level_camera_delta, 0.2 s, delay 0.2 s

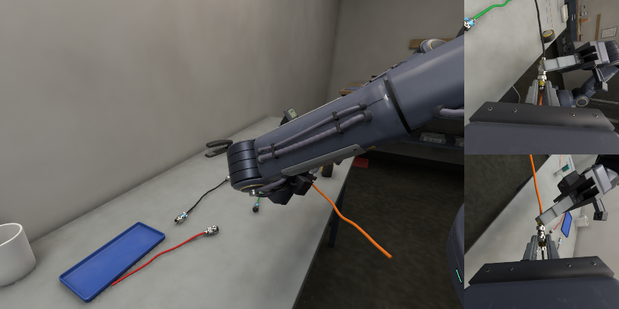R 172 280 536, -65 59 -48, -64 -76 -7, 17. L 168 278 490, 64 47 61, 51 -85 12, 14. Camera 1275, -1 40 92, 100 2 0

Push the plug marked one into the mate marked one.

R499501500500500500483 L500500510504495501486
